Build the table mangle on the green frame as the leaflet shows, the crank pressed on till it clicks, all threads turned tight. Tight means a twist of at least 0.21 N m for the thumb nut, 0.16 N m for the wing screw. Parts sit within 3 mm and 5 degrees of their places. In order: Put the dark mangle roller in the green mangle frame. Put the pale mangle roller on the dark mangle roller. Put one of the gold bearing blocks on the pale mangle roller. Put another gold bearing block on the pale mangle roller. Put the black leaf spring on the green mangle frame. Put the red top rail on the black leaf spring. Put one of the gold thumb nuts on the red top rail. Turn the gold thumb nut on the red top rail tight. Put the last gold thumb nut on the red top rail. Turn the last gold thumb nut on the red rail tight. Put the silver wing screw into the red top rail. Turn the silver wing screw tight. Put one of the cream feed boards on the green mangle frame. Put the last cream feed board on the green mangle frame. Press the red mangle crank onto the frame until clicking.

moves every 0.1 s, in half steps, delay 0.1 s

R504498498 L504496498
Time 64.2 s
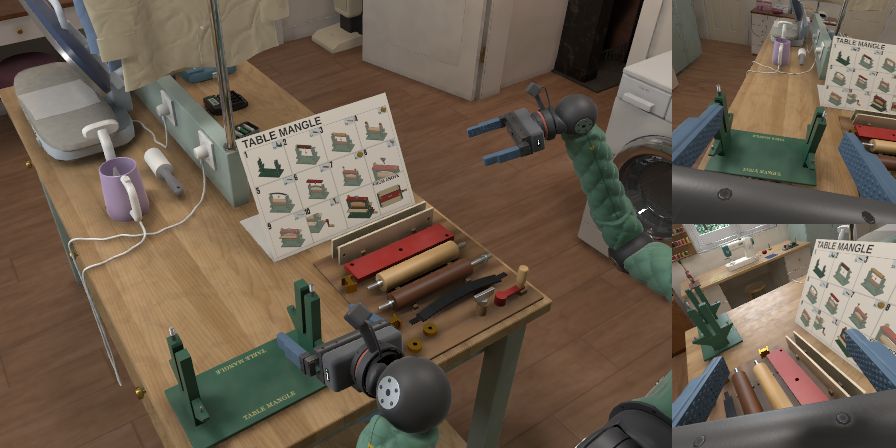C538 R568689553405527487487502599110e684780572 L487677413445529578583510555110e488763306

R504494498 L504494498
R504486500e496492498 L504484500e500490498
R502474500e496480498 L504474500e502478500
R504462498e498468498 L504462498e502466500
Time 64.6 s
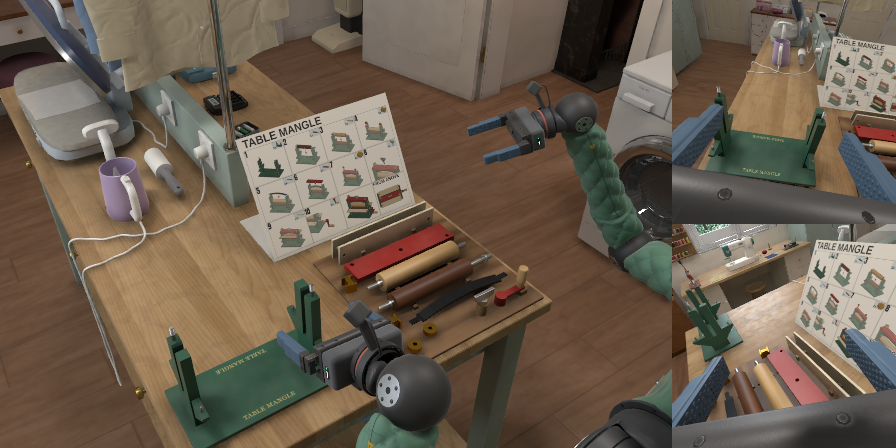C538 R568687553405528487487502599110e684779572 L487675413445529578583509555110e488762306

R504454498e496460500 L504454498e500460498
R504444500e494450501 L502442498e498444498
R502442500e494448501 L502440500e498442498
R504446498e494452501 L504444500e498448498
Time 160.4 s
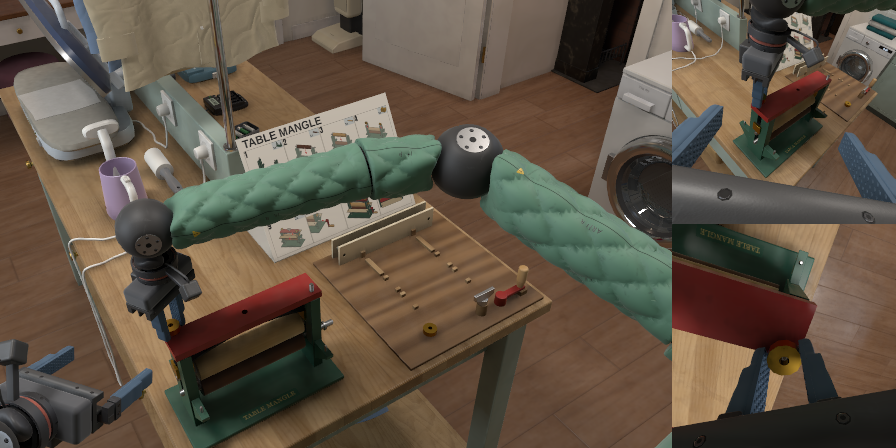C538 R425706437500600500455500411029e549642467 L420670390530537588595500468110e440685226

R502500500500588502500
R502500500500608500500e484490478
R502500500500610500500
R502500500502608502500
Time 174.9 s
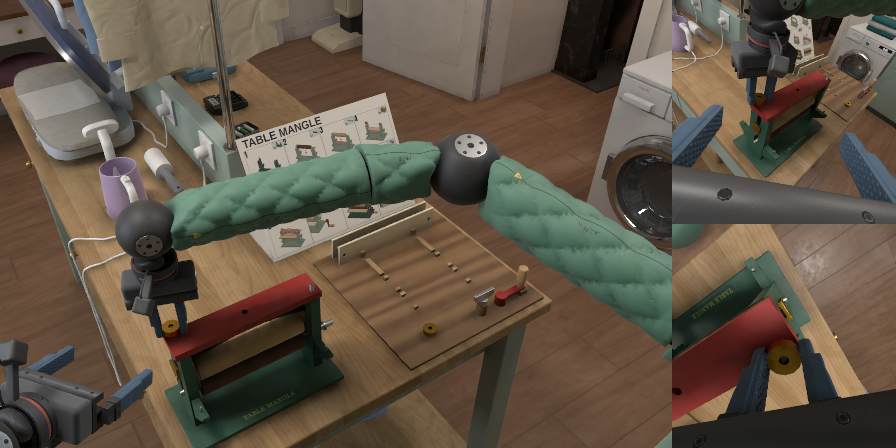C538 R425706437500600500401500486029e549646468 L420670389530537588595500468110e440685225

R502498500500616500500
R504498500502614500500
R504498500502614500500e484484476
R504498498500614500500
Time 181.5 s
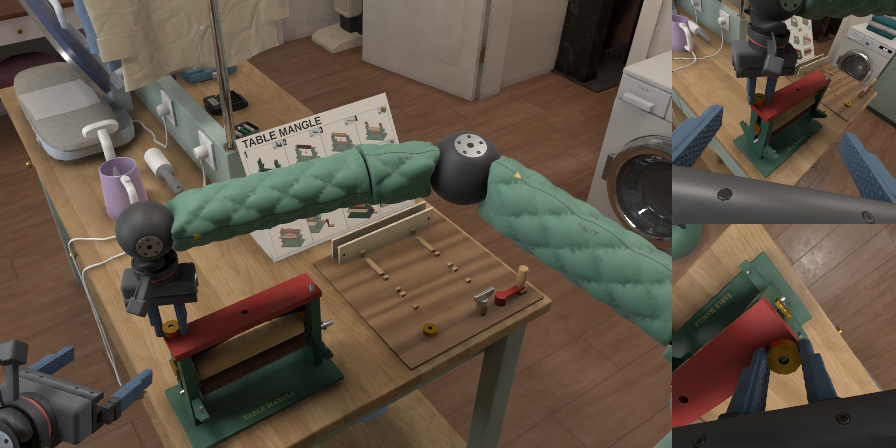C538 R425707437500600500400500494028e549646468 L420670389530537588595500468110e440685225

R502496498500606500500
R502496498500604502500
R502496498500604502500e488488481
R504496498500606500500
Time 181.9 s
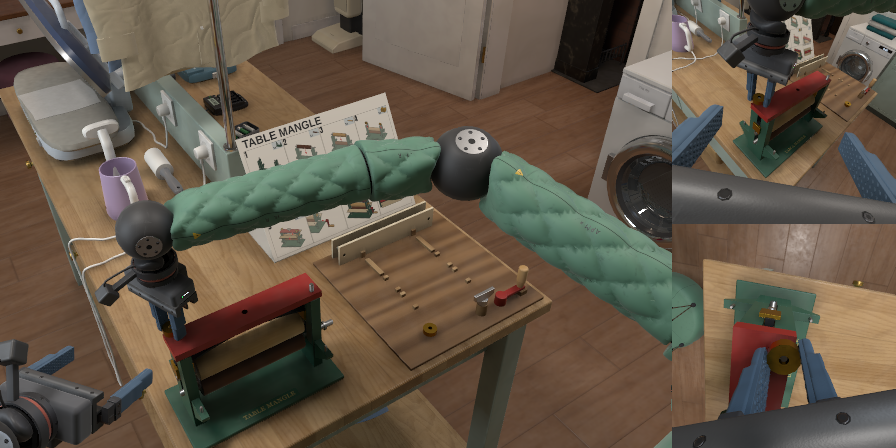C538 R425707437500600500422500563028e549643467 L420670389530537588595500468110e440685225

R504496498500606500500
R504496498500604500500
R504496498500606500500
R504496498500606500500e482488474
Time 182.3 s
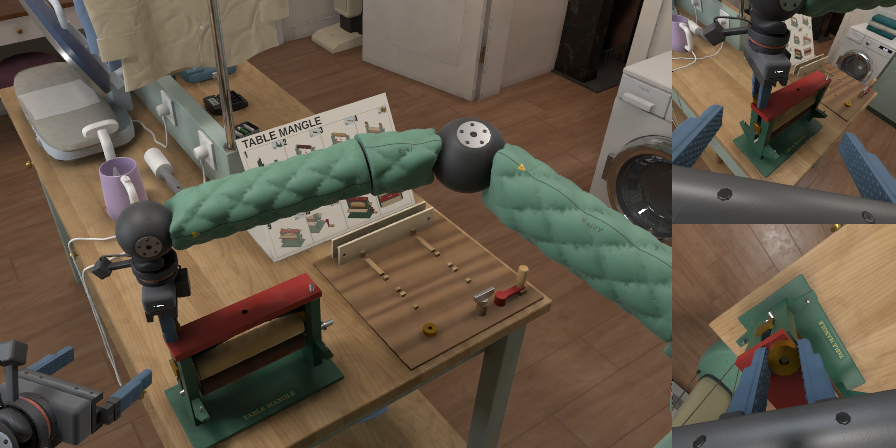C538 R425707437500600500488500599027e549638465 L420670389530537588595500468110e440685225

R504496498500604500500
R504496498500604500500
R504496498500606500500
R504496498500604500500
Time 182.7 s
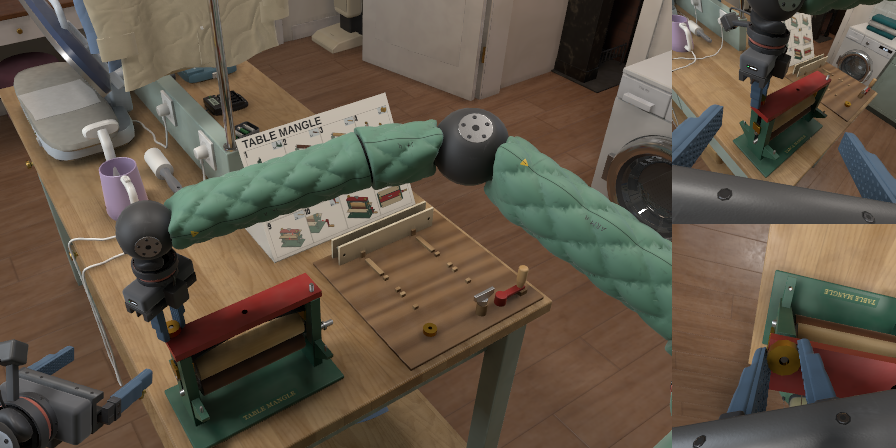C538 R425707437500600500560500580027e549632462 L420670389530537588595500468110e440685225

R504496498500608500500
R504496498500606500500e479484468
R504496498500606500500
R502496498500604500500
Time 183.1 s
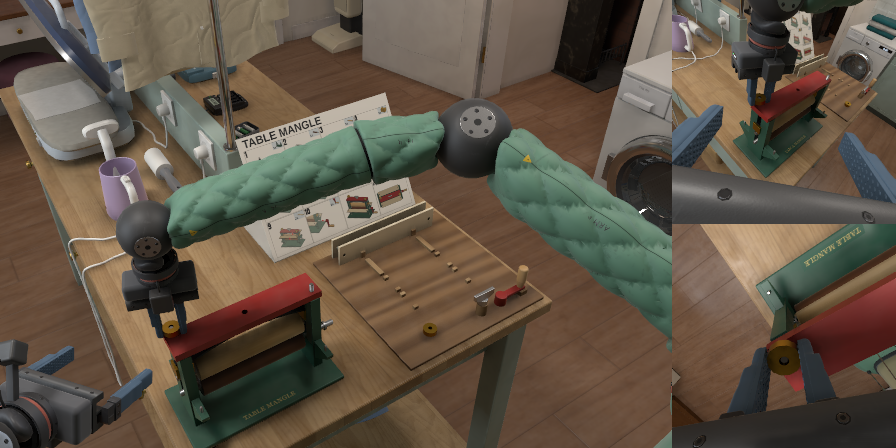C538 R425707437500600500599500516027e549626459 L420670389530537588595500468110e440685225

R502496498500606500500
R502496498500608500500
R502496498500606500500
R502496498500604500500
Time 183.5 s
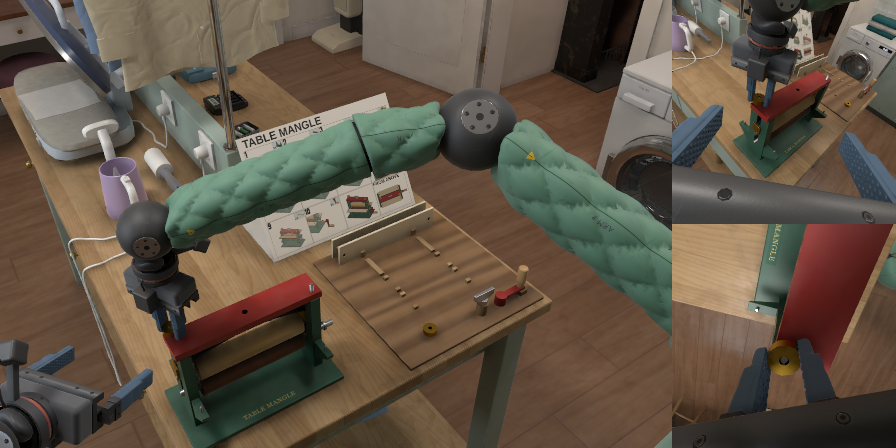C538 R425707437500600500582500443027e548620454 L420670389530537588595500468110e440685225

R502496498500596500500
R502496498500560500500
hold
hold
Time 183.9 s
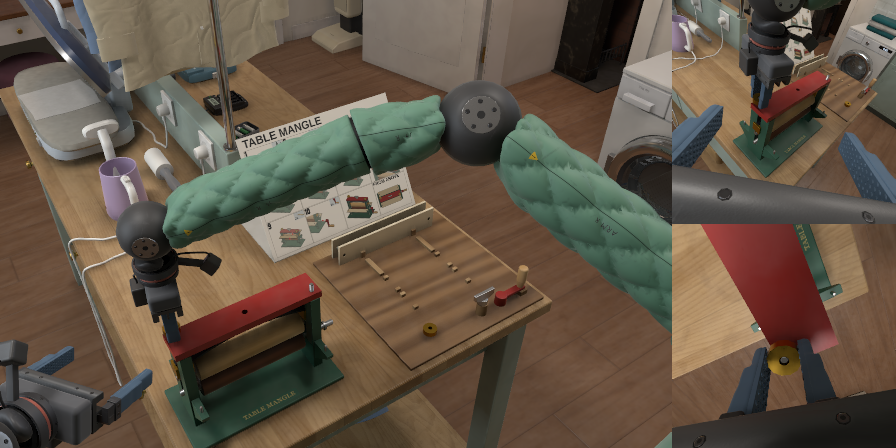C538 R425707437500600500533500406027e547614448 L420670389530537588595500468110e440685225

R502496498500500500500
hold
hold
R502496498500498500510
R502496498500498500509
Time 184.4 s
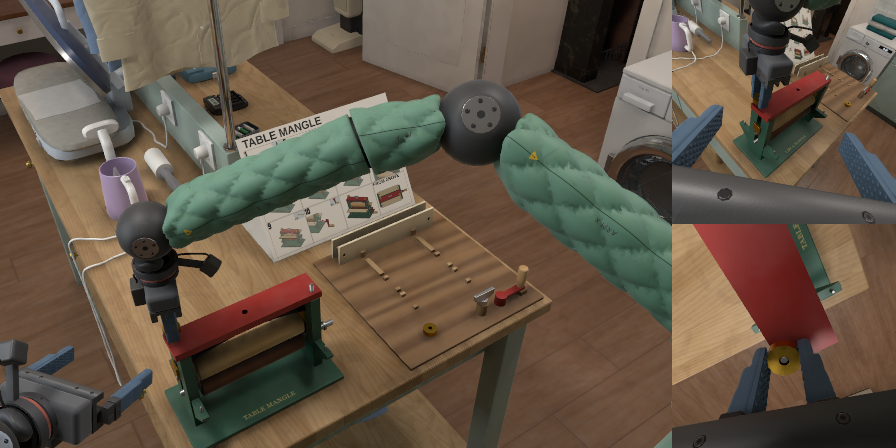C538 R425707437500600500531500405027e547614448 L420670389530537588595500468110e440685225

hold
hold
R504496500500490500500
R506496503500454500500
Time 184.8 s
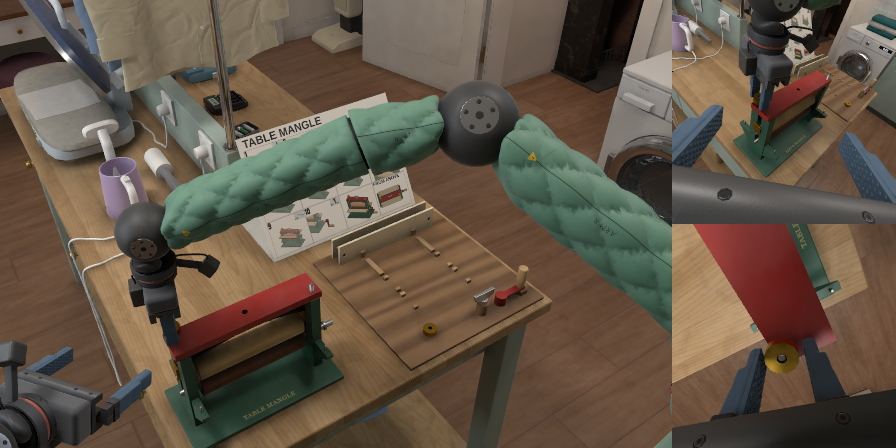C538 R424707436500600500532500405036e547614448 L420670389530537588595500468110e440685225

R506496503500416500500
R504498500500396500500
R502498498500396500500e485548515
R502498500500396500500
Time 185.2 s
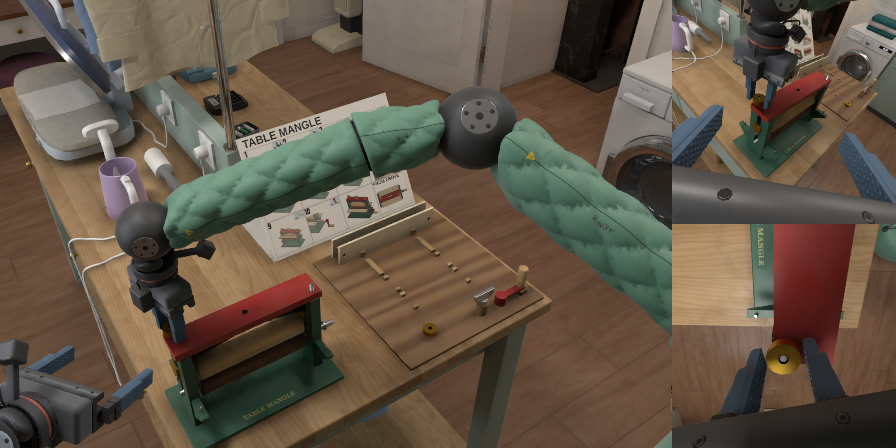C538 R425707437500600500580500440036e548619453 L420670390530537588595500468110e440685225

R504496498500394500500
R504498498500394500500
R504496498500394502500
R504496500500396502500
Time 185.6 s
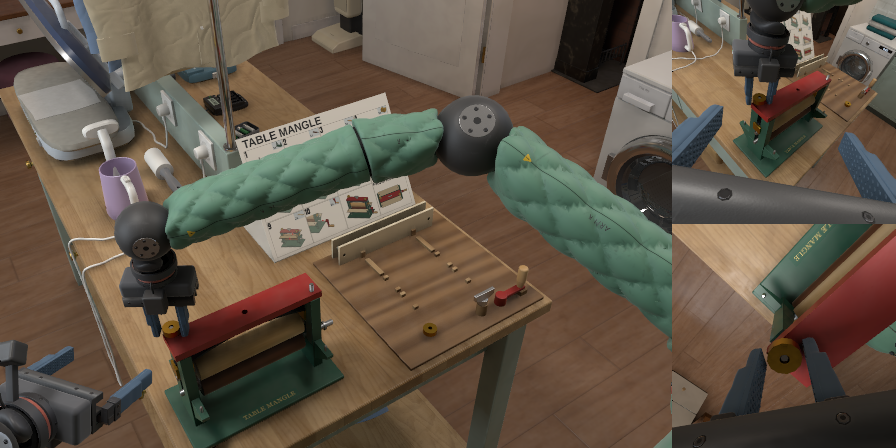C538 R425707436500600500599500512036e548625458 L420670389530537588595500468110e440685225

R504496500500396500500
R504498498500394500500
R504498498500394500500e482540500
R504498500500394500500
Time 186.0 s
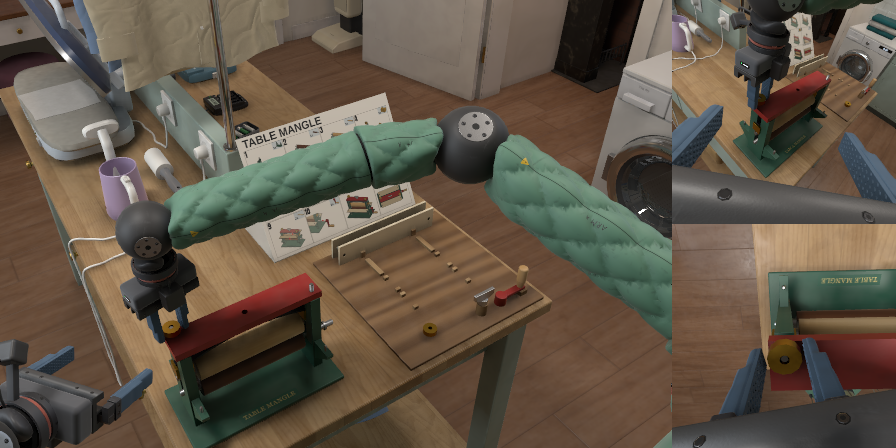C538 R425707437500600500564500577036e549632462 L420670389530537588595500468110e440685225

R502496498500394500500
R504498500500394500500
R504496500500394502500
R504496500500394500500
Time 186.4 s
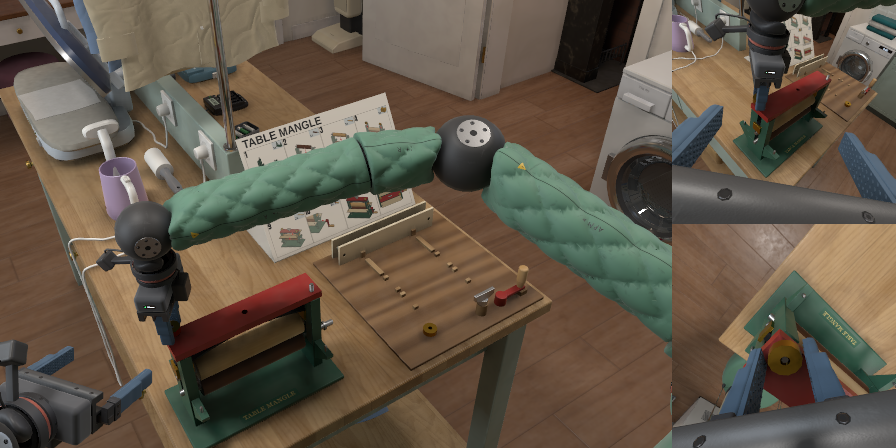C538 R425707437500600500493500600036e549637465 L420670389530537588595500468110e440685225

R504496498500394500500
R502496498500394500500e483532492
R504498498500396500500
R504496498500396500500
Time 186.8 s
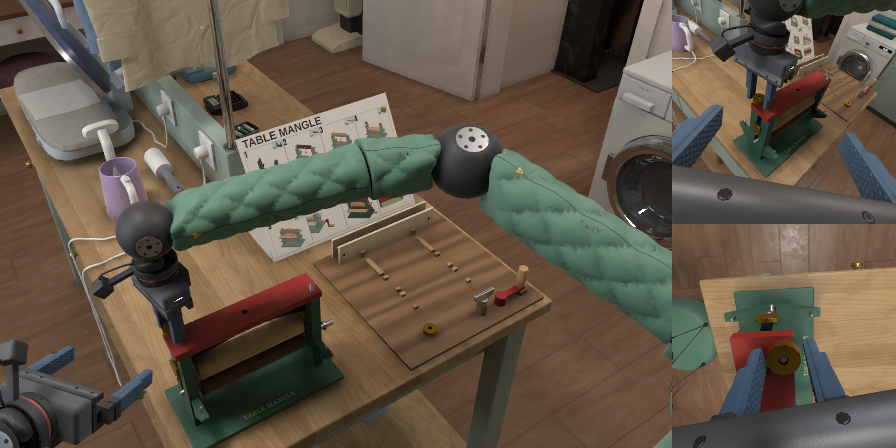C538 R425707437500600500426500567036e549642467 L420670389530537588595500468110e440685225

R504496498500392500500
R504498500500394500500
R504498500500404500500
R504498500500440500500
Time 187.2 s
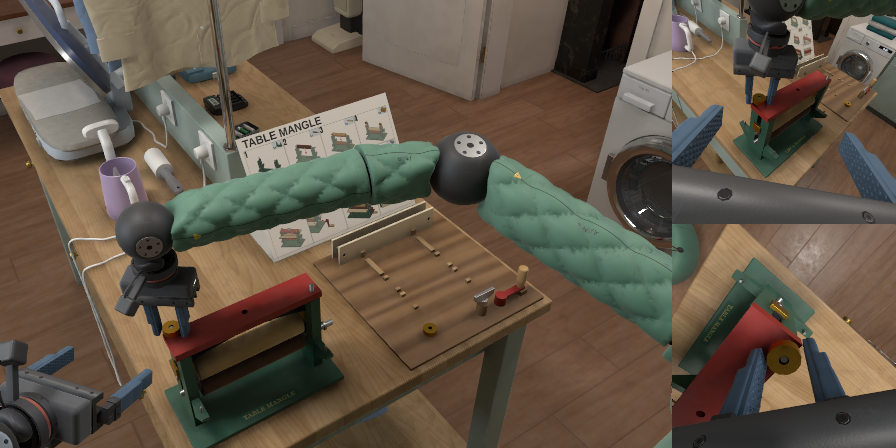C538 R425707437500600500400500497036e549646468 L420670389530537588595500468110e440685225

R502496498
hold
R504496498500500500464
hold
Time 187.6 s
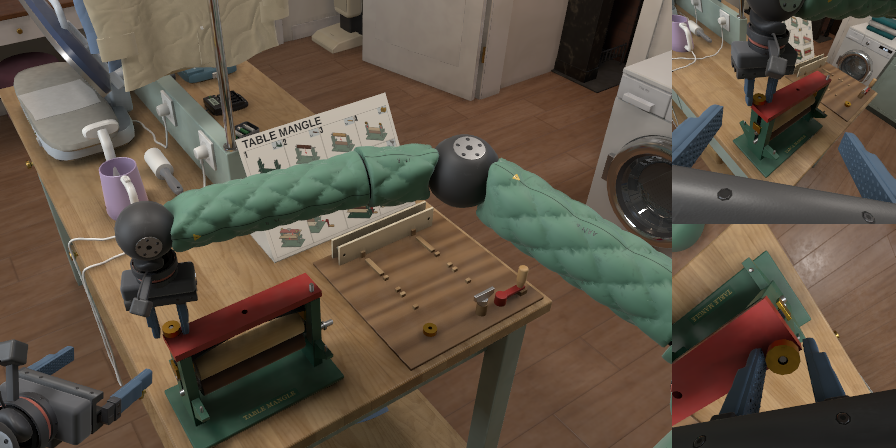C538 R425707437500600500402500480036e548648469 L420670389530537588595500468110e440685225

hold
hold
R502496500500510502500
R502496498500548502500e484498482
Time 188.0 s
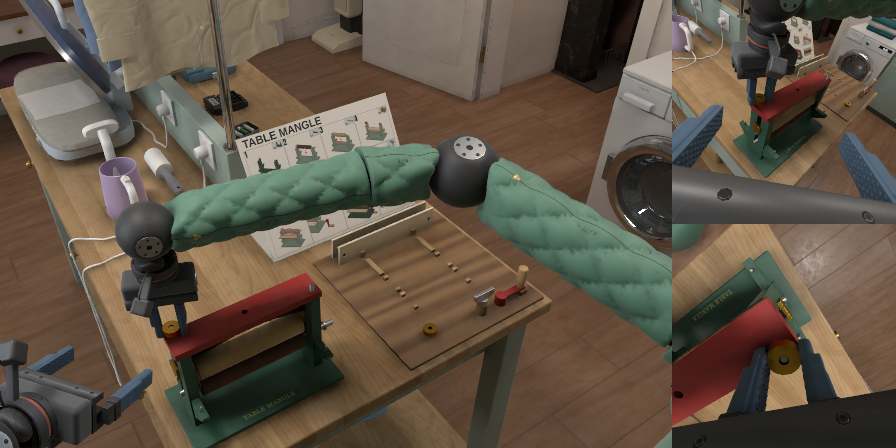C538 R425707437500600500402500480028e548648469 L420670389530537588595500468110e440685225

R502496500500586500500
R502496498500602500500
R504496500500606500500
R504496500500608500500
